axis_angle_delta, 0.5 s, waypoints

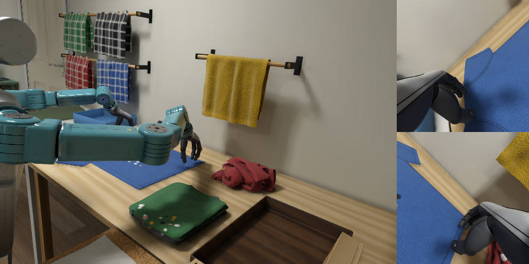R 747 -236 38, 0 0 -100, 100 -2 0, 38, tips 15 21 124, 21 73 125, 4 75 125. L 756 196 37, 0 0 -100, -100 3 0, 41, tips 16 -19 125, 21 -74 125, 4 -75 125. Base. Camera -78 -877 462, 77 57 -28, 61 -79 8

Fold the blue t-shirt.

right position: 0.0 0.1 -2.1; rotation: 0.36 -0.91 -0.20 0.1; gripper: 4.2; thumb: 0.0 -0.3 0.1; index: 0.0 0.2 0.0; middle: 0.0 0.0 0.1
left position: 0.0 0.1 -2.1; gripper: 4.1; thumb: 0.0 -0.1 0.0; index: 0.0 -0.1 0.0; middle: -0.1 -0.1 0.0
base: 0.0 0.0 0.0
